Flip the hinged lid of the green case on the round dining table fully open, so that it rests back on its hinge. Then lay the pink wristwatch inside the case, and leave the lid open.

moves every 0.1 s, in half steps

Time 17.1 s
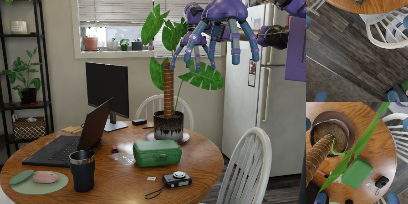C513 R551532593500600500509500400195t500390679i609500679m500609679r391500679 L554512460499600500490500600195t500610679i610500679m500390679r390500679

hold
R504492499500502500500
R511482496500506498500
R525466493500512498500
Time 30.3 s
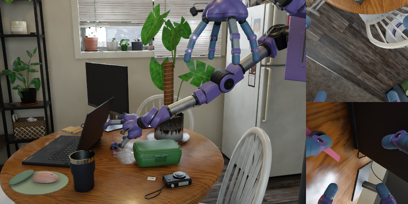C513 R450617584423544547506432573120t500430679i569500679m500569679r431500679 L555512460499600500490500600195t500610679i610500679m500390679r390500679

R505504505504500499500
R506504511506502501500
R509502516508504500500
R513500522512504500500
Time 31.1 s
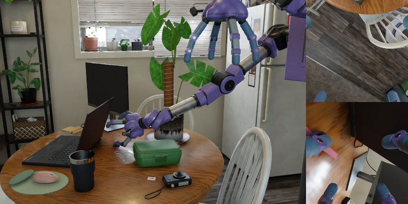C513 R453616591426538555509424565120t500430679i569500679m500569679r431500679 L555512460499600500490500600195t500610679i610500679m500390679r390500679

hold
hold
hold
R502502502
Rt500498501
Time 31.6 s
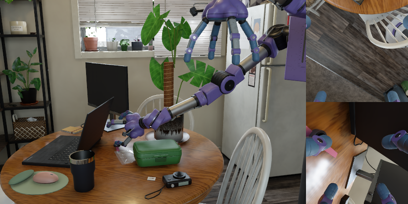C513 R453616592427538557509423563120t500430679i569500679m500569679r431500679 L554512460499600500490500600195t500610679i610500679m500390679r390500679

hold
hold
R503502504504500497500
R507502505505502497500t500498500
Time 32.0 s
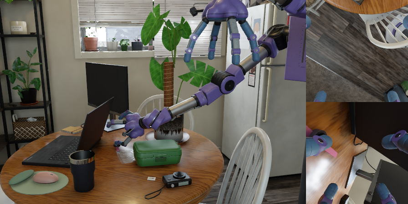C513 R454616592427538557509423563119t500430679i569500679m500569679r431500679 L554512460499600500490500600195t500610679i610500679m500390679r390500679

R511500506507504495500
R517500505510504490500
R523498504512504489500
R525498503512504489500
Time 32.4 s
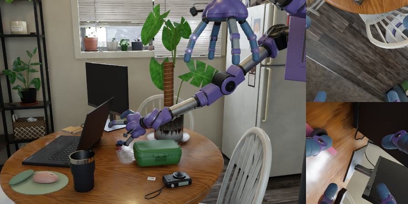C513 R457615593430538561507419558119t500431679i569500679m500569679r431500679 L555512460499600500490500600195t500610679i610500679m500390679r390500679

R523496502511502492500t500497500
R518494500509502494500
R514490497504502497500
R505484493498502498500
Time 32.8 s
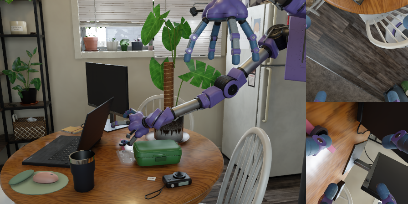C513 R460614593433538564504416553121t500429679i569500679m500569679r431500679 L554512460499600500490500600195t500610679i610500679m500390679r390500679

R500484488488504502500t500501499
R495488483483506505500t500502500
R492498481477508507500t500502500
R488508482471510506500
